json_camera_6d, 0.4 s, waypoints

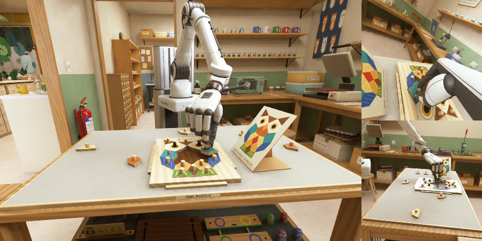R 95 79 585, -2 99 12, -56 9 -82, 1, tips 21 48 177, 23 78 178, 9 63 92, -14 60 82, -31 58 74. Base. Camera 1119, -1 -96 -27
{"arm": {"position": [0.095, 0.079, 0.585], "rotation": [0.829, 0.080, -0.553, -0.559, 0.087, -0.825], "gripper": 0.001, "thumb": [0.021, 0.048, 0.177], "index": [0.023, 0.078, 0.178], "middle": [0.009, 0.063, 0.092], "ring": [-0.014, 0.060, 0.082], "little": [-0.031, 0.058, 0.074]}, "base": [0.000, 0.000, 0.000]}

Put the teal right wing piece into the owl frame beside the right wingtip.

{"arm": {"position": [0.095, 0.084, 0.584], "rotation": [0.829, 0.125, -0.545, -0.559, 0.182, -0.809], "gripper": 0.000, "thumb": [0.022, 0.055, 0.174], "index": [0.024, 0.072, 0.176], "middle": [0.009, 0.062, 0.093], "ring": [-0.015, 0.060, 0.082], "little": [-0.030, 0.058, 0.075]}, "base": [0.000, 0.000, 0.000]}
